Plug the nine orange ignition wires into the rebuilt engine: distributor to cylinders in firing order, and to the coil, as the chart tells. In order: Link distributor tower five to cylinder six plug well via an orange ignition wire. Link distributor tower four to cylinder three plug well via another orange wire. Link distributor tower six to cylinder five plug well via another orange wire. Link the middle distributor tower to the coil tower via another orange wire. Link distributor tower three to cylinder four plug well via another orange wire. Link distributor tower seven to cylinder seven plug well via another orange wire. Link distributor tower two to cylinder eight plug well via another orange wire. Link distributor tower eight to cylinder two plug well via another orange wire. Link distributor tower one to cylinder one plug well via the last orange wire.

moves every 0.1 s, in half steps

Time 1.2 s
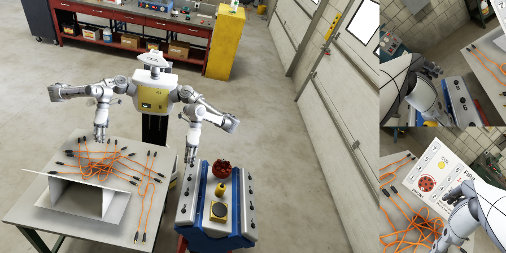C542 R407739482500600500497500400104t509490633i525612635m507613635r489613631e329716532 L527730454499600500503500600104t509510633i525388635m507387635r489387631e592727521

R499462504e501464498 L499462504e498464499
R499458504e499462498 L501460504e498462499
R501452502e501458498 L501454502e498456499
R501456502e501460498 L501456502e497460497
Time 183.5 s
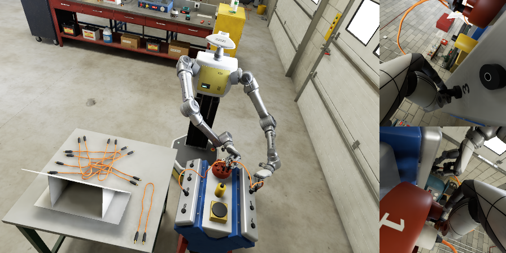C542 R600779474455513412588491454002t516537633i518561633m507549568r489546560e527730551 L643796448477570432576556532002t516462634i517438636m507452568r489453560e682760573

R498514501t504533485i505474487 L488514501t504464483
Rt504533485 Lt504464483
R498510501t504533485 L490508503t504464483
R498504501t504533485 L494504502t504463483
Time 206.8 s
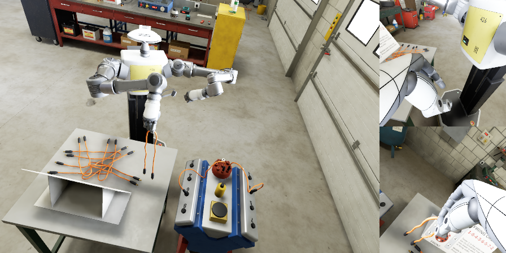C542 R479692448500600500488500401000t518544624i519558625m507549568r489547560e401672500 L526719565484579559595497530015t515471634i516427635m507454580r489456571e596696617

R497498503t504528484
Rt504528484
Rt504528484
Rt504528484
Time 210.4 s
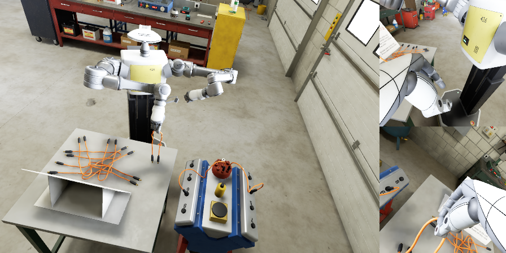C542 R483726480499600500488500401000t518544624i519558625m507549568r489547560e397662503 L526719565484579559595496530015t515471634i516427635m507454580r489456571e596696617

R486536421t504528484e488544485
R486540421t504528484e490550484
R486548423t504528484
R487552427t504528484
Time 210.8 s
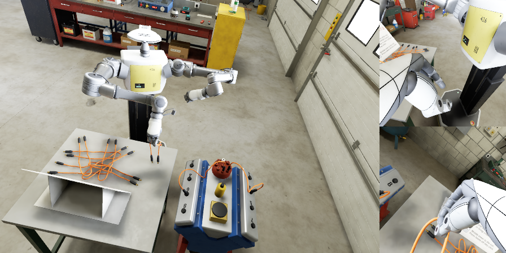C542 R481734466499600501488500401000t518544624i519558625m507549568r489547560e395671500 L526719565484579559595496530015t515471634i516427635m507454580r489456571e596696617

R488556431t504528484
R487560435t504528484
R486564439t504528484
R488568445t504528484
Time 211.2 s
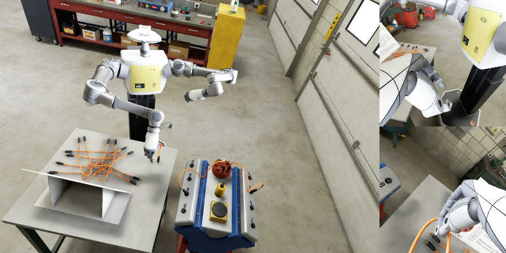C542 R479747452499600501488500401000t518544624i519558625m507549568r489547560e395681498 L526719565484579559595496530015t515471634i516427635m507454580r489456571e596695617

R491572449t504528484i506475482e513550495
R492572453t504528484e515550496
R491572459t504528484e518548497
R491572465t504528484
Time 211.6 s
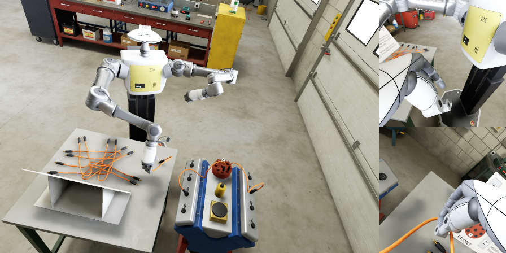C542 R478764440499600501488500401000t518544624i519558625m507548568r489547560e398690497 L526719565484579559595496530015t515471634i516427635m507454580r489456571e596695617

R492570469t504528484
R493568475t504528484
R494566479t504528484
R497564482t504528484
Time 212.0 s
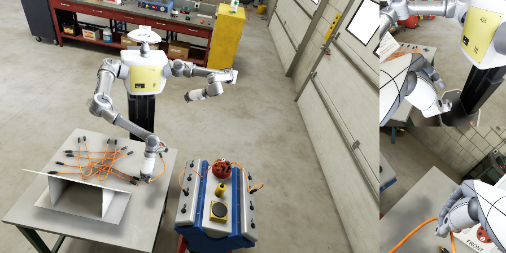C542 R477777435499600500488500401000t518544624i519558625m507548568r489547560e401701497 L526719565484579559595496530015t515471634i516427635m507454580r489456571e596696617

R496562486t504528484
R496558491t504528484e519538508
R496552493t504528484
R498544494t504528484
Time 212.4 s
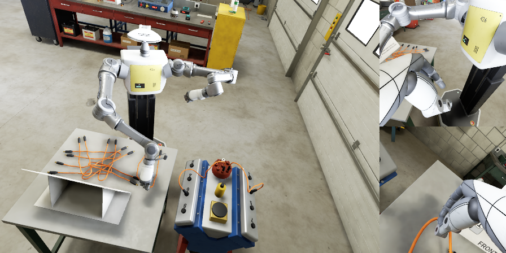C542 R477791432500600500488500401000t518544624i519558625m507548568r489547560e404709498 L526719565484579559595496530015t515471634i516427635m507454580r489456571e596695617

R497538497t504528484
R498524499t504528484
Rt504528484
Rt504528484
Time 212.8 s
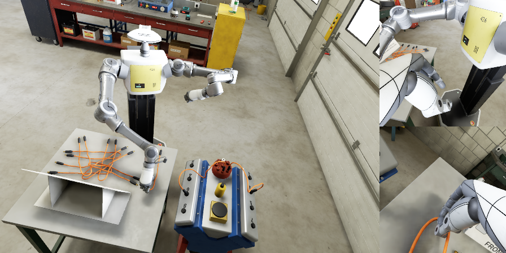C542 R477795431500600500488500401000t518544624i519558625m507548568r489547560e406713499 L526719565484579559595497530015t515471634i516427635m507454580r489456571e596695617

Rt504528484
Rt504528484
Rt504528484
Rt504528484
R499496502t504528484
Rt504528484
Rt504528484
Rt504528484
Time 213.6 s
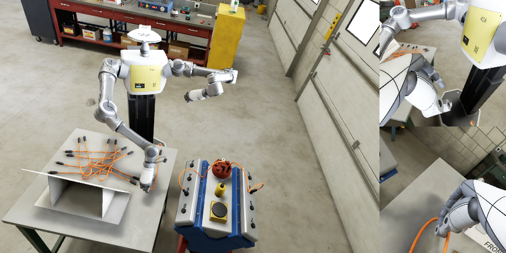C542 R477795432500600500488500401000t518544624i519558625m507548568r489547560e406713499 L526719565484579559595497530015t515471634i516427635m507454580r489456571e596695617

Rt504528484
R496504501t504528484
R496514501t504528484
R498522499t504528484
R498520499t504528484
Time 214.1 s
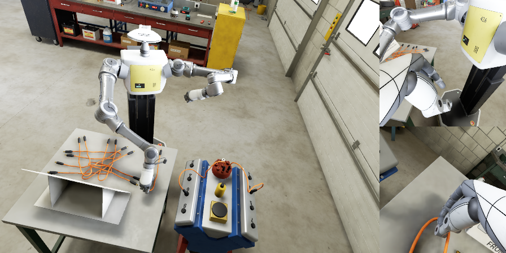C542 R477798431500600500488500401000t518544624i519558625m507548568r489547560e406715500 L526719565484579559595496530015t515471634i516427635m507454580r489456571e596695617

R498514501t504528484
R496508501t504528484
R496504501t504528484
Rt504528484
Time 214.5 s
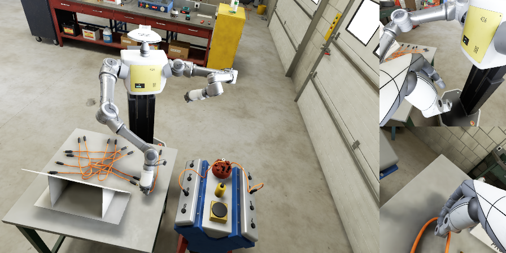C542 R477800431500600500488500401000t518544624i519558625m507548568r489547560e407717500 L526719565484579559595497530015t515471634i516427635m507454580r489456571e596695617

Rt504528484
R499498502t504528484
Rt504528484
Rt503525486i505478484
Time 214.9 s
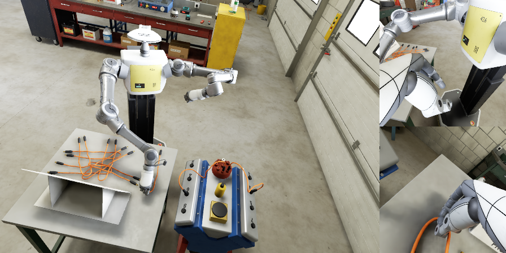C542 R477800431500600500488500401000t518544624i519558625m507548568r489547560e407717500 L526719565484579559595496530015t515471634i516427635m507454580r489456571e596695617

Rt501510493i502492492m500500503r500498504
Rt498489498i499511498m499499509r500497508
Rt497480499i498519499m499499507r500497510
Rt496478500i497521500
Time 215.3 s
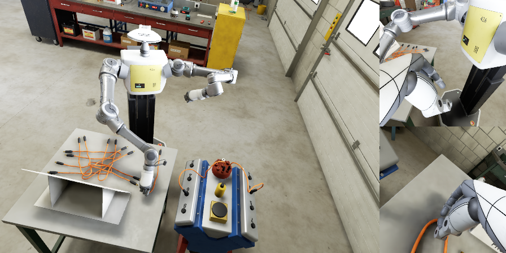C542 R477800431500600500488500401005t517536622i519566623m507547575r489544568e407717500 L526719565484579559595497530015t515471634i516427635m507454580r489456571e596695617

Rt498487501i498512501m500500502
Rt499496500m500500505
Ri500499500
Rt500501500i500499500m500500503
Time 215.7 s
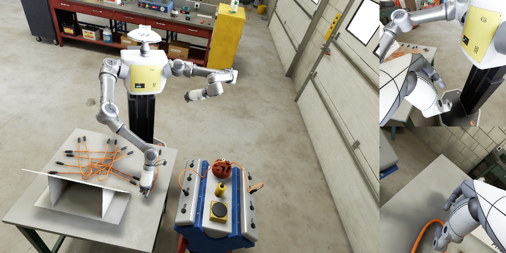C542 R477800431500600500488500401024t515523622i517578623m506547580r489543571e407717500 L526719565484579559595497530015t515471634i516427635m507454580r489456571e596695617

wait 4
R496494501
R496488499
R497480495
R496474491
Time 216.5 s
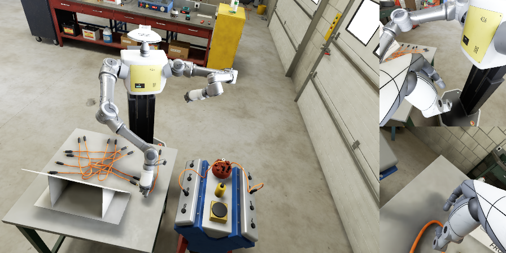C542 R477798430500600500488500401023t515524622i517578623m507547580r489543571e407716500 L526719565484579559595497530015t515471634i516427635m507454580r489456571e596695617

R495468489
R496460486e510476497
R495450483
R493436475
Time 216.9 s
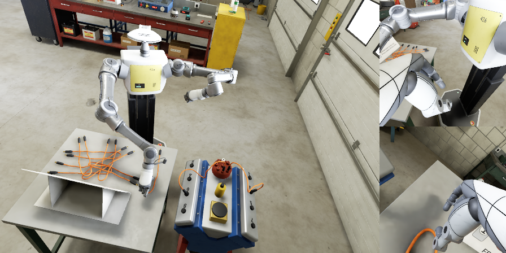C542 R477791427500600500488500401023t515524622i517578623m507547580r489543571e407711499 L526719565484579559595497530015t515471634i516427635m507454580r489456571e596695617

R492420469
R491410465
R490406463e516454500
R492420469
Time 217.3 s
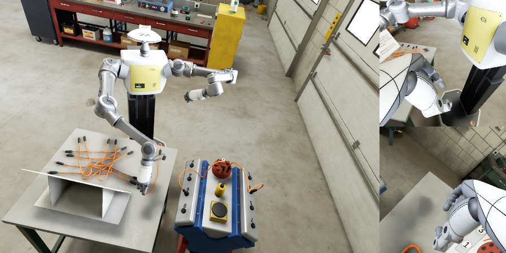C542 R475774419500600500488500401023t515524622i517578623m507547580r489543571e407702498 L526719565484579559595496530015t515471634i516427635m507454580r489456571e596695617

R494440479
R495466489
R497484497
hold
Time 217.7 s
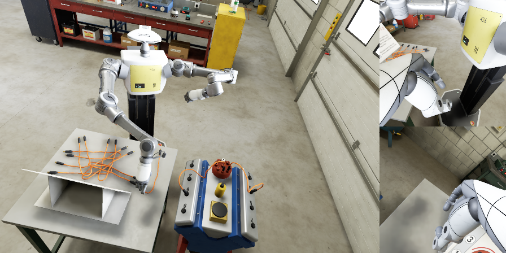C542 R475765416500600500488500401023t515524622i517578623m507547580r489543571e409698498 L526719565484579559595497530015t515471634i516427635m507454580r489456571e596696617

hold
R497498503
hold
Ri500501501
Rt499495505i499508507
Rt496484512i498520512
Rt494472511i499528510
